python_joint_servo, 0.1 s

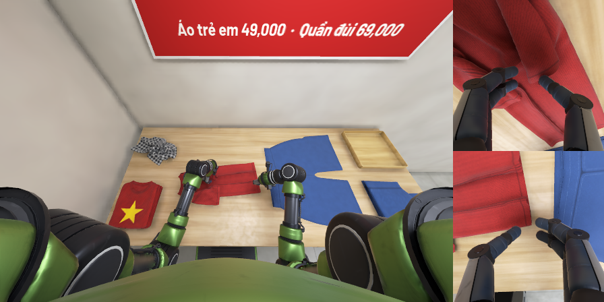R joints 9 -16 124 42 -102 88, 387 -192 909, 18 0 -98, 1 -100 0, 22, tips 0 -20 146, 12 19 147, -12 19 147. L joints -16 -8 108 14 -62 158, 452 88 849, 0 0 -100, 81 -59 0, 32, tips 0 25 146, 12 -24 147, -12 -24 147. Torso joints 686. Base. Head 0 57. Camera 102 0 1678, 54 0 -84, 0 -100 0
right.servo_j([0.156, -0.280, 2.173, 0.735, -1.780, 1.542])
right.gripper.move(0.022)
right.move_thumb(0.000, -0.020, 0.146)
right.move_index(0.012, 0.019, 0.147)
right.move_middle(-0.012, 0.019, 0.147)
left.servo_j([-0.282, -0.145, 1.889, 0.250, -1.087, 2.757])
left.gripper.move(0.032)
left.move_thumb(0.000, 0.025, 0.146)
left.move_index(0.012, -0.024, 0.147)
left.move_middle(-0.012, -0.024, 0.147)
torso.move(0.686)
base.move(0.000, 0.000, 0.000)
head.move(0.000, 1.001)

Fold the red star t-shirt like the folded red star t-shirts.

left.servo_j([-0.286, -0.148, 1.845, 0.233, -1.036, 2.781])
left.gripper.move(0.031)
